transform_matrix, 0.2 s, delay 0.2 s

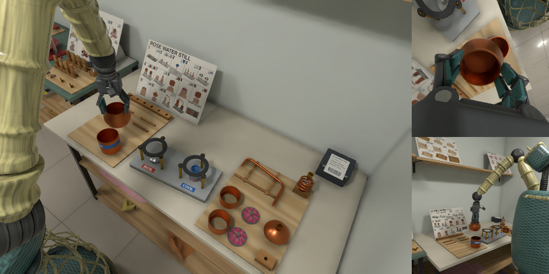R 597 -35 221, 0 2 -100, -54 84 2, 78. Base. Camera 30 -694 913, 63 28 -72, 46 -89 5
matrix: -0.845 -0.535 -0.004 0.597 -0.535 0.845 0.015 -0.035 -0.005 0.015 -1.000 0.221; gripper: 0.078
base: 0.000 0.000 0.000

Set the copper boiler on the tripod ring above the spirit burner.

matrix: -0.845 -0.535 -0.005 0.590 -0.535 0.845 0.011 -0.133 -0.002 0.011 -1.000 0.235; gripper: 0.067
